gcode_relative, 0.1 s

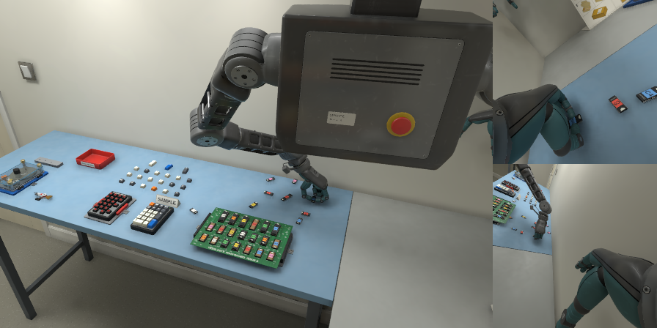R 352 -382 308, 1 0 -100, 64 77 0, 96, tips 15 -12 123, 21 106 124, 4 106 125, -13 107 122. L 366 65 2, 0 0 -100, 9 100 0, 4, tips 17 -32 106, 18 -60 107, 6 -43 71, -10 -41 63. Base. Camera -721 81 803, 83 19 -52, 23 -97 1

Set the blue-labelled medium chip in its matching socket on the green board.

T2 G91 G1 X-8.2 Y3.4 Z12.4 A0.0 B0.0 C0.0 S0.4
T2 M100 (thumb) 0.0 -1.8 -0.4
